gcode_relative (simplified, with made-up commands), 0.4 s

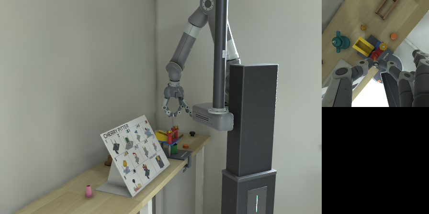R 406 142 249, 23 -7 -97, -23 -97 1, 10, tips 0 -17 175, 30 98 176, 0 16 178, -30 104 173. Base. Camera -1246 993 654, 89 -42 -19, -43 -90 0

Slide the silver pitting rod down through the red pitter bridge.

G91 G1 X0.2 Y-0.5 Z-43.3 A0.0 B0.0 C0.0 S0.0
